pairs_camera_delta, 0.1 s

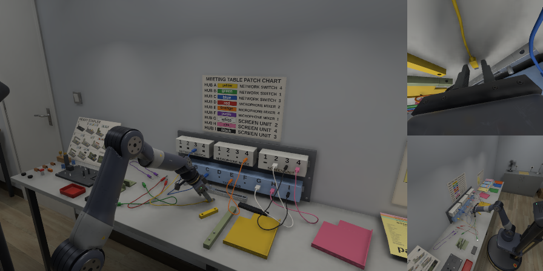R 20 294 1136, 50 75 44, -36 -28 89, 30. Base. Camera 640, -1 -96 -29

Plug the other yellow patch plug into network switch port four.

position x=+0 y=+8 z=+2 rotation rx=-0.1 ry=+0.3 rz=+0.2 | base forward=+0 left=+0 turn_left=+0.0
